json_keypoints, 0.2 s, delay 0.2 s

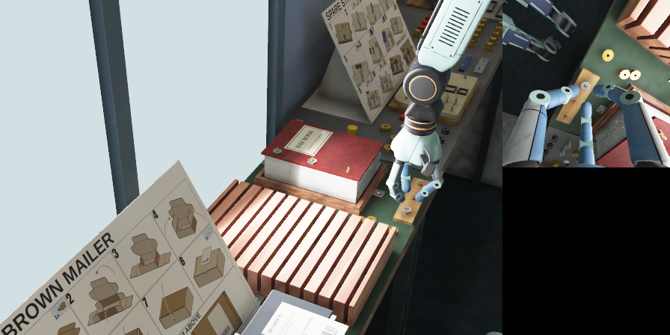R 273 67 62, 0 0 -100, 97 25 0, 25, tips 0 -21 146, 18 10 146, -18 10 146. Base. Camera -257 1131 894, 55 -62 -56, -74 -67 0
{"arm": {"points": [273.4, 66.7, 181.6, 251.4, 61.5, 61.5, 295.5, 72.9, 61.6], "thumb": [0.0, -21.1, 146.4], "index": [18.0, 10.2, 146.2], "middle": [-17.7, 10.1, 146.2]}, "base": [0.0, 0.0, 0.000]}

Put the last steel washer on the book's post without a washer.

{"arm": {"points": [273.3, 65.1, 159.0, 251.3, 59.8, 38.9, 295.4, 71.3, 39.0], "thumb": [0.0, -21.4, 147.0], "index": [17.6, 10.2, 146.2]}}
